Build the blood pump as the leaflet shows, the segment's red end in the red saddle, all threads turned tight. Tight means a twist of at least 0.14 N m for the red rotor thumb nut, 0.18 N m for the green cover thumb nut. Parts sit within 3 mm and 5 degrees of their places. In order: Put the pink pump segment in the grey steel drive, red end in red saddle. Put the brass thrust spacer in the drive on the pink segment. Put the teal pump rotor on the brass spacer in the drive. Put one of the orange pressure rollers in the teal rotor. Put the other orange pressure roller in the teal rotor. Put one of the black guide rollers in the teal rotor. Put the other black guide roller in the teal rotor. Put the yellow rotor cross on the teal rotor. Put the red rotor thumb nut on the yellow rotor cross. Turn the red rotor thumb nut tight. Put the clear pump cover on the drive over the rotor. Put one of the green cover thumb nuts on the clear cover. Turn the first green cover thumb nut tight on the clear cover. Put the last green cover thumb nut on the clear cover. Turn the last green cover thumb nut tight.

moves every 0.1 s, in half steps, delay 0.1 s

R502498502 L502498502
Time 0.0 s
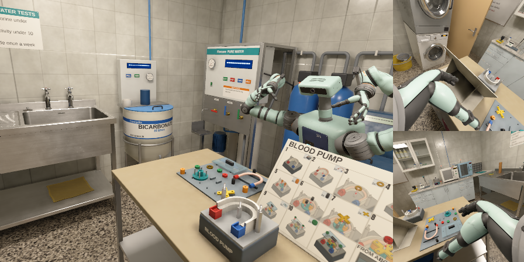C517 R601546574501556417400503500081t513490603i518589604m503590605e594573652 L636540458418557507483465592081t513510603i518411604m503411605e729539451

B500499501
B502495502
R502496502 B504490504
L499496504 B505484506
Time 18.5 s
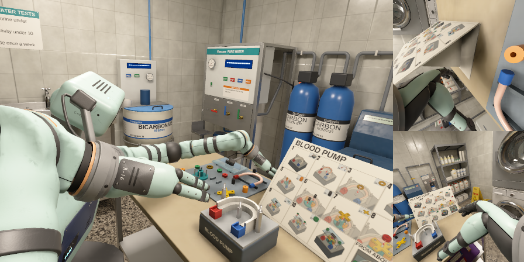C517 R494546328523556580596503471081t513490603i518589604m503590605e478573251 L579612472545579541441492580081t513531589i518390589m503390591e479595483

L443508530458490548500e517486488
L447500525463492539500e515486492
L452494520468496533500e513486490
L458492516471500526500e513488490
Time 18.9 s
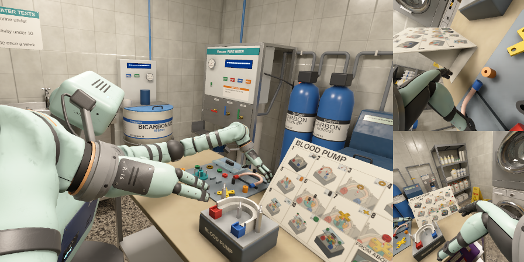C517 R494546328523556580596503471081t513490603i518589604m503590605e478573251 L567615478513598515438496578081t513531589i518390589m503390591e480592482

L465490511477500521500e513488490
L471490508482500517500
L478490505487502510500
L486492502493502505500
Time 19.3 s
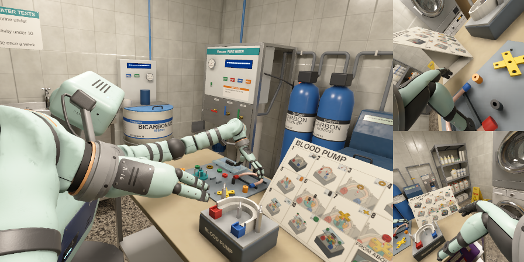C517 R494546329523556580596503471081t513490603i518589604m503590605e478573251 L560614480499600498439501579081t513531589i518390589m503390591e481590481

L492496499496500503500
L494496499
hold
hold
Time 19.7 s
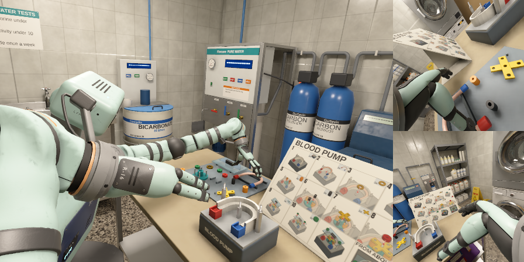C517 R494546329523556580596503471081t513490603i518589604m503590605e478573251 L559613480497600495439502579081t513531589i518390589m503390591e481590481

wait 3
L496494497
hold
hold
L496514499500502500500t500499501i500501501m500501501
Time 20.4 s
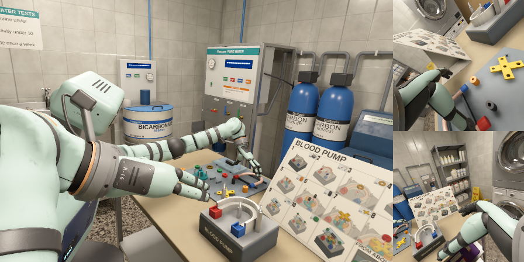C517 R494546329523556580596503471081t513490603i518589604m503590605e478573251 L558613480497600495439502579081t513531589i518390589m503390591e481590482

L496532499t500498501m500501500
L496540501t500492506i500506504m500503502
L496538501t500498502i500500501m500500501
L496530499t500493505i500505503m500503502
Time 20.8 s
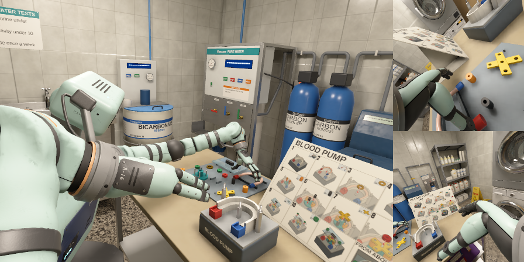C517 R494546329523556580596503471081t513490603i518589604m503590605e478573251 L558621480497600495439502580081t513527592i518393592m503391592e480594482

L496522499t500502499i500500501m500501501
L498512498t500498501i500504502m500502501
Lt500491505i500508504m500505502
Lt500502499i500499499m500500501
